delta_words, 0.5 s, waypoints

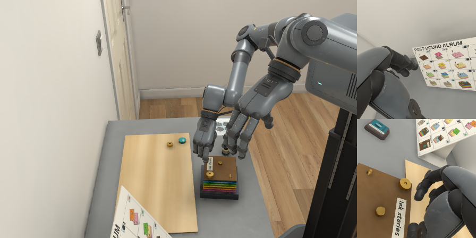R 79 888 1026, 1 100 0, -42 0 -91, 22, tips 17 19 108, 26 71 109, 6 43 75, -13 40 67. L 140 491 636, 0 100 0, 79 0 61, 96, tips 17 13 122, 29 -106 123, 6 -107 125, -18 -107 121. Base. Camera 1858, -2 58 82, 100 3 0

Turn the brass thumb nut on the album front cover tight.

R right 2 down 1 near 30 ccw 38 close 6t500504500i500494499m500500500r500500500 L right 0 B500500500
